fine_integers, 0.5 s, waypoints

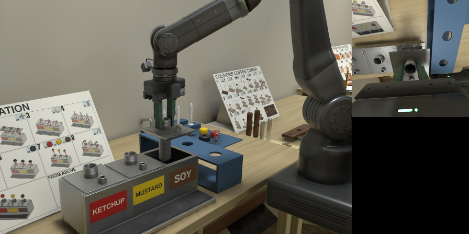R 394 300 203, 0 0 -100, -6 -100 0, 32. Base. Camera -300 997 503, 66 -70 -28, -73 -69 1
39420,29970,20337,-31400,881,19,3198,0,0,0

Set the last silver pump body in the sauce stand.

39405,29967,13968,-31413,896,19,0,1,-2,0
